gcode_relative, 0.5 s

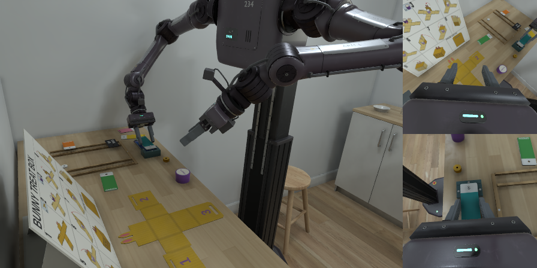R 313 -316 866, 11 66 -74, 99 -15 1, 44. L 451 167 1091, 41 -58 -71, -82 -58 0, 59. Base. Camera 874 717 1379, -60 -71 -38, -78 63 5

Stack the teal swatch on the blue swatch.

T1 G91 G1 X0.5 Y-0.2 Z-19.6 A0.0 B0.0 C0.0 S31.8
